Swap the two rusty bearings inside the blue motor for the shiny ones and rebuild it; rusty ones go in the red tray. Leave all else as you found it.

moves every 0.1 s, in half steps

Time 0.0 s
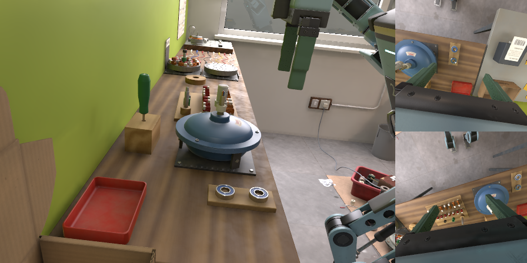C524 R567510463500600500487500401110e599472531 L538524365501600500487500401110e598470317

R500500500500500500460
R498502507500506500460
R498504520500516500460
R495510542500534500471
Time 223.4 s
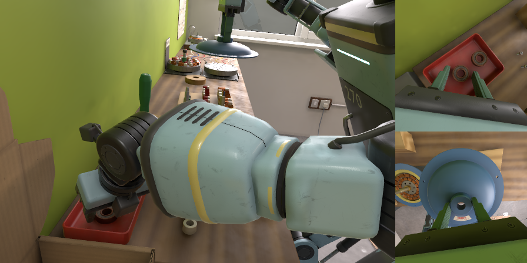C524 R523526494500600500488500599049e577491546 L466590355470587540580499560052e547525294

L502490499
L502476499
L502454499
L504438501
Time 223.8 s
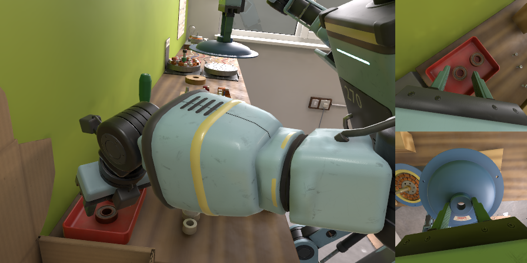C524 R523526494500600500488500599049e577491546 L466587355470587540580499560052e548523293

L517430507
L534432514498504501504
L556446523498508501500
L578466531500514500500e529478473
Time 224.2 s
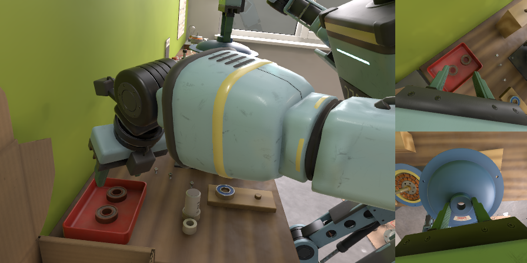C524 R523526495500600500488500599049e577491546 L473571358471587541582500558056e551517289

L592484536499518498500
L598496539499520498500
L600500540499522498500
L603502541500524500500
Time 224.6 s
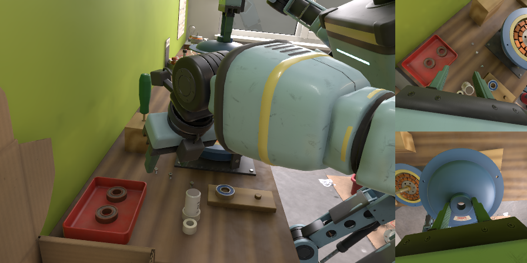C524 R523526495500600500488500599049e577491546 L494569366478587544589500546056e557516284

L603502541500524500500
L600502540502522499500e519496487
L588506536502520499500
L573512528502516499500
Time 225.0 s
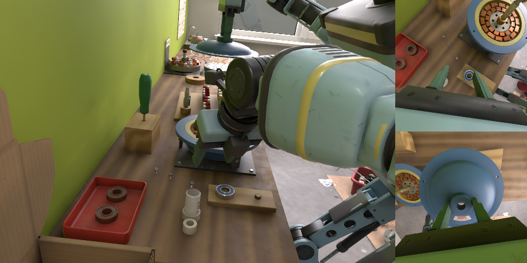C524 R523526495500600500488500599049e577491546 L515569374484587548595501531056e562516281

L551518519501512497500
L527518512
L510516505500502500500
L503510501
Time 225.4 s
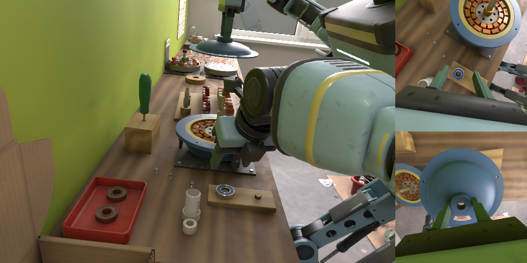C524 R523526495500600500488500599049e577491546 L522573377487586549597500525056e562517280

L500504500
hold
L500500500
hold
L500502500
L500508500
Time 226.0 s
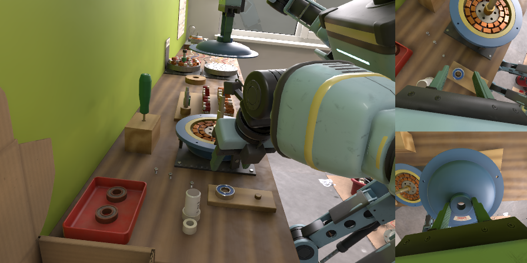C524 R523526495500600500488500599049e577491546 L522574377487586549597500525056e562518281

L499518498
L499532498500502500500
L499544498
L499548498
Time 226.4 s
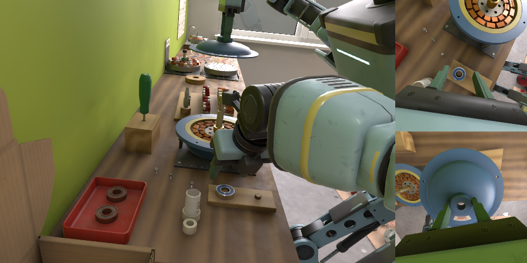C524 R523526494500600500488500599049e577491546 L522580376488586549597500524056e562520281

L499546498
L499534498
L499524498e497502503
L500514500
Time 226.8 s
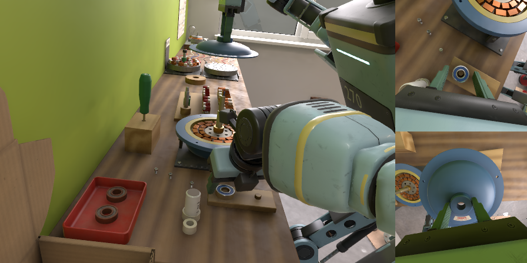C524 R523526494500600500488500599049e577491546 L522588376488586549597500524056e561523281

L500506500
hold
hold
L500500500500500500460
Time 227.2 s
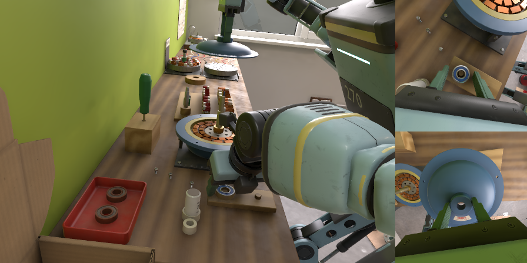C524 R523526494500600500488500599049e577491546 L522589376488586549597500524056e561523282

L500500500500500500460
L500500500500500500460
L500500500500500500460
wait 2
L502496499
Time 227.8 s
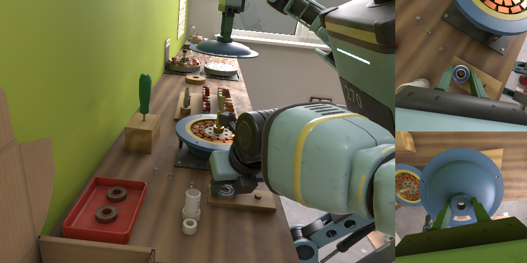C524 R523526495500600500488500599049e577491546 L522589376488587549597500524038e561523282

L502492499
L500484500
L500474500
L500456500
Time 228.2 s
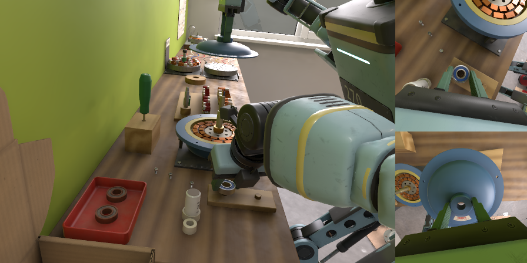C524 R523526495500600500488500599049e577491546 L522585376488587549597500524038e561522281

L500440500
L501428502
L501418504
L501408510e496460501
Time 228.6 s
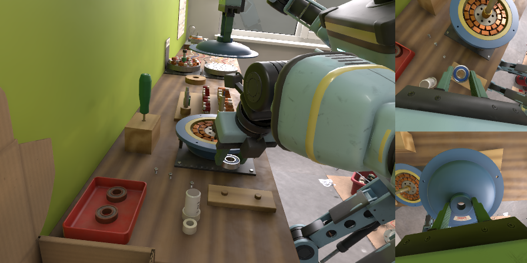C524 R523526494500600500488500599049e577491546 L522568377488587549597500525038e562517280

L501402516
L500404525
L501414534
L498434551
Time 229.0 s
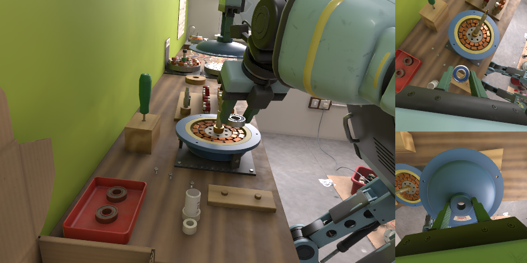C524 R523526494500600500488500599049e577491546 L522551382488587549597500525038e558508284

L496456571e444466553
L497476590e433468569
L496490601e430474581
L497498609e431480589
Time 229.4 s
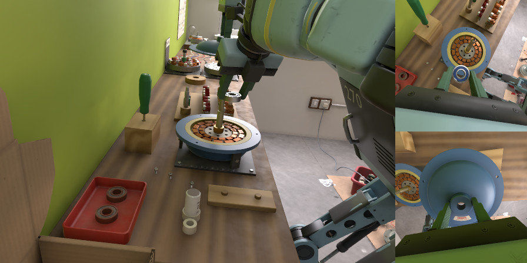C524 R523526495500600500488500599049e577491546 L521544403488587548597500525038e544502298

L496498607e438482593
L496500601e448484591
L496502588e460486583
L496508565
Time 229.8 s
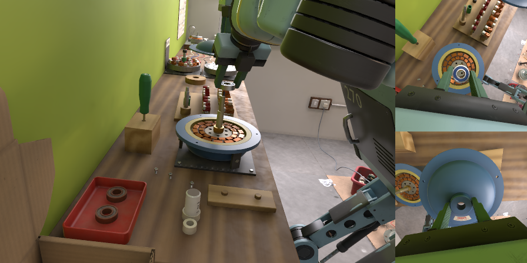C524 R523526495500600500488500599049e577491546 L520545422488587548597500525038e533498318

L499510540
L500512519
L500508506
hold
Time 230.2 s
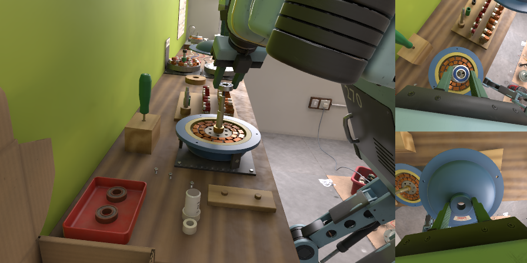C524 R523526494500600500488500599049e577491546 L520547427487587548597500525038e531499323

hold
hold
L500504500
L500510500
L500518500
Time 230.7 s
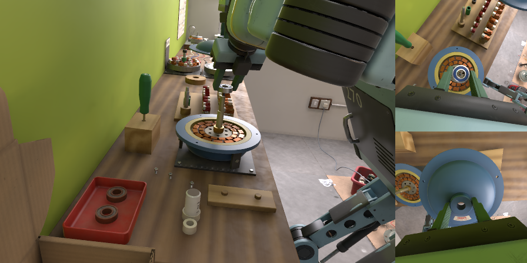C524 R523526495500600500488500599049e577491546 L520549427487587549597500525038e531500323

L499524498
L501528497
L502528499
L500522500
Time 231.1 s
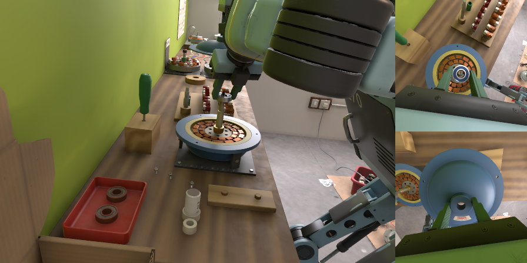C524 R523526494500600500488500599049e577491546 L520555427487587548597500525038e530503323

L500516500
L500512500
L500508500
hold
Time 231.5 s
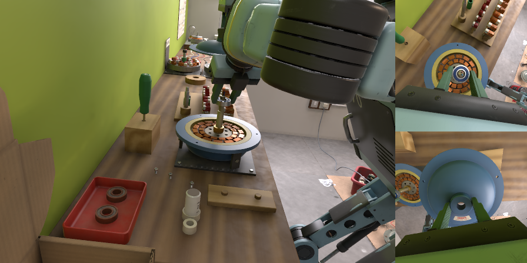C524 R523526494500600500488500599049e577491546 L520557427487586549597500525038e530505323

hold
hold
L500506500
L500514500
L502528499
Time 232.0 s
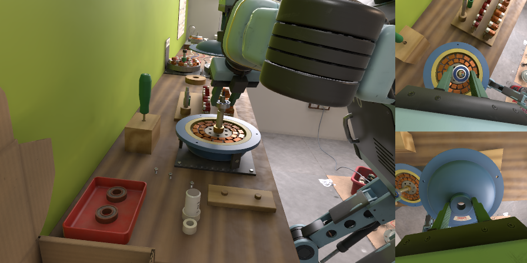C524 R523526495500600500488500599049e577491546 L520558427487587549597500525038e530506323

L502538499
L500544500e497520499
L502546499e497516505
L504538499
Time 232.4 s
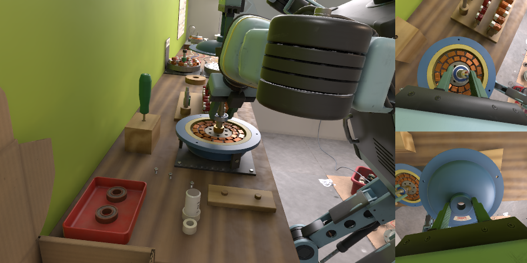C524 R523526495500600500488500599049e577491546 L520568427487586548597501525038e529510324

L504528499
L502520499
L502514499499500498500
L502510499
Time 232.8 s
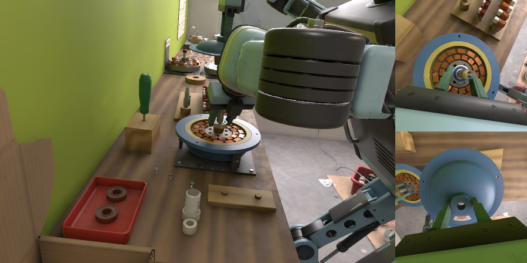C524 R523526495500600500488500599049e577491546 L520572427487587548597500525038e529512324

L502506499
hold
L504502499
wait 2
L502502499499500498522
hold
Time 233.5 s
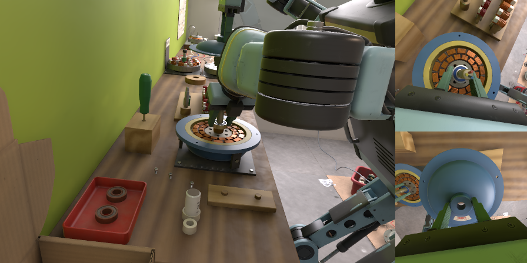C524 R523526495500600500488500599049e577491546 L520573427487586549597500525038e529513324

hold
L502500499
hold
hold
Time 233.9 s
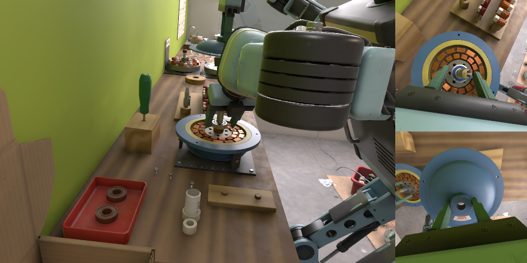C524 R523526495500600500488500599049e577491546 L520573427488587548597500525060e529513324

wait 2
R500498494
R500498481
R499496460 L499496498
R497496435e466476469 L500490494
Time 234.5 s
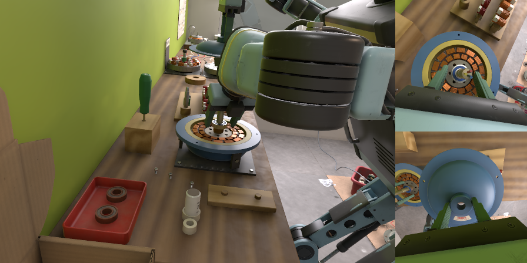C524 R523526490500600500489500599049e575490545 L520573427488587548597500525060e529513324

R495498415e456470458 L503480484
R495498405e449470448 L505466471
R496496400e447470442 L506450454
R497496398e447472436 L508440436
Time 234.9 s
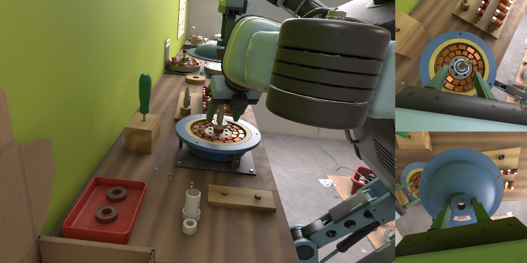C524 R522526474500600500488500599049e564484534 L521567423488587548597500525060e531509318

R495496396e449472431 L509438421497500499500
R495498396e452474426 L507446409493498498500
R495496398 L507458401487496494500
R496498400 L508474392480492490500
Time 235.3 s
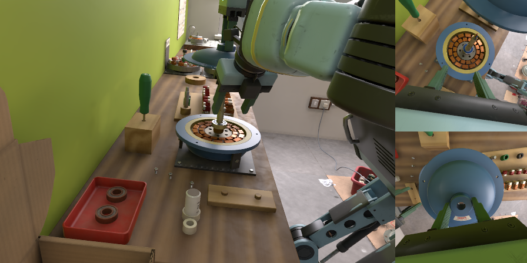C524 R521526449500600500489500599049e553478518 L522554402489589544596499527060e541503302

R496500402 L510486385473490488500e549482445
R498504412 L510494380470488487500e549482452
R498512431 L510496379468486487500e550486454
R497524454 L508496381468486487500e547490459
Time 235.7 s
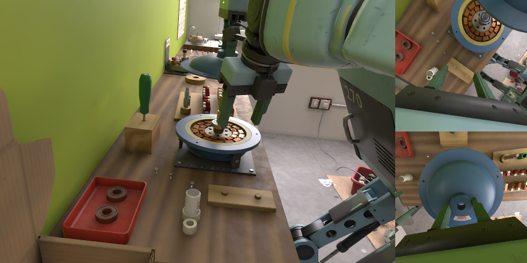C524 R520527432500600500488500599049e546476503 L524552380493596527594497534060e552500290

R499530477 L508496385469488489500
R499528492 L507494394472488491500
R500522500 L507496413477490493500
R501512502 L505498439482494496500
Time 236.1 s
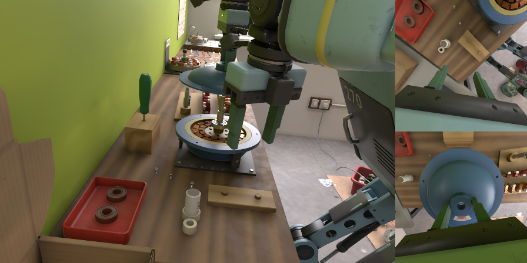C524 R520534427500600500488500599049e544479500 L525550357499600507590498543060e561500283

R501504502 L501500466489496498500
L499500485
hold
hold
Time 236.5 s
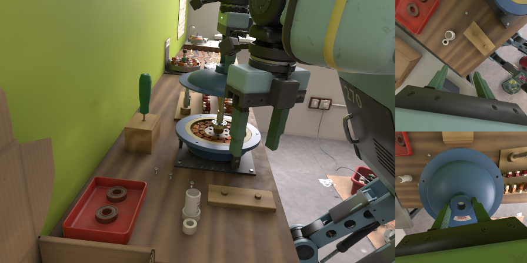C524 R520535427500600500488500599049e544479500 L526550350500600500589500545060e562500282

hold
R500500500
R500504500
R500518500
R499530498
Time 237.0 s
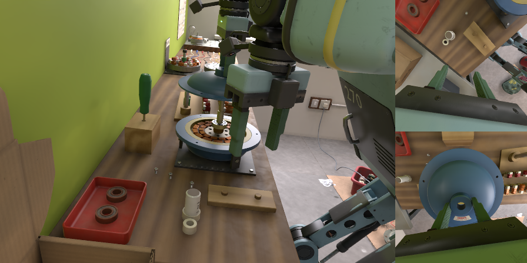C524 R520538427500600500488500599049e543480501 L526550350500600500589500545060e562500282

R499546498
R500558500e491518499
R503564501
R502564499
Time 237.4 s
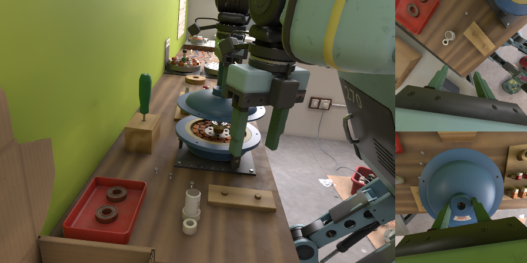C524 R520551427500600500488500599049e541485500 L526550350500600500589500545060e562500282

R502562499
R500558500
R500548500
R501536502
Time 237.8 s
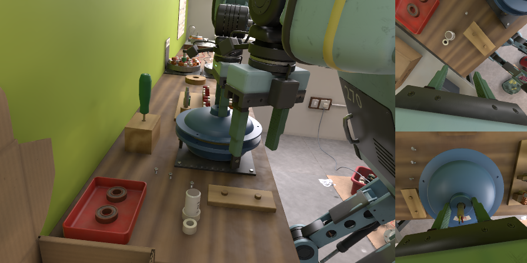C524 R519563427500600500489500599049e539491500 L526550350500600500589500545060e562500282

R500524500
R500514500
R500508500
hold
